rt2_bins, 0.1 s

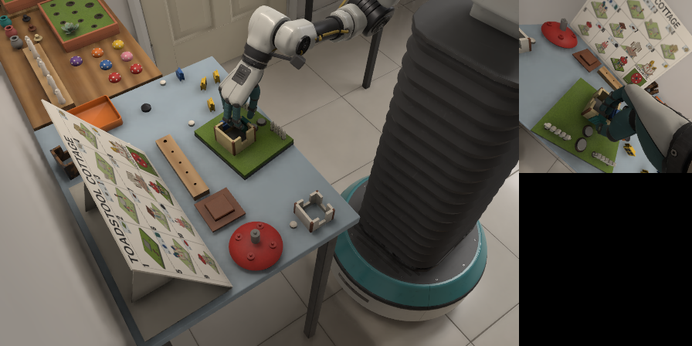R 468 -313 871, 0 0 -100, 100 9 0, 23, tips 15 27 125, 23 66 125, 7 65 125, -10 41 65, -22 39 58. Base. Camera 934 298 1684, -38 -46 -80, -75 66 -2

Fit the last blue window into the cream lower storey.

0 128 123 139 128 128 126 193 128 128 128 128 128 128 128 128 128 128 127 129 128 128 128 128 128 128
